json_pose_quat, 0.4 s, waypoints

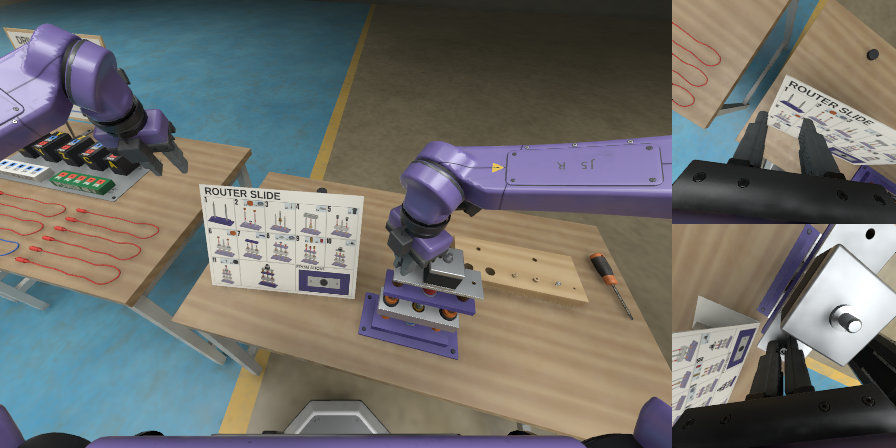R 381 -130 280, 0 0 -100, -87 -50 0, 10. L 546 332 383, 34 6 -94, 17 -98 0, 38. Base. Head 0 50. Camera 128 0 701, 64 0 -77, 0 -100 0
{"right": {"position": [0.381, -0.130, 0.280], "rotation": [0.000, -0.865, 0.502, -0.002], "gripper": 0.010}, "left": {"position": [0.546, 0.332, 0.383], "rotation": [0.014, -0.981, -0.086, -0.172], "gripper": 0.038}, "base": [0.000, 0.000, 0.000], "head": [-0.001, 0.872]}

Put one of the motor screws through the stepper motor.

{"right": {"position": [0.381, -0.130, 0.279], "rotation": [0.000, -0.489, 0.872, -0.002], "gripper": 0.000}, "left": {"position": [0.547, 0.331, 0.383]}}
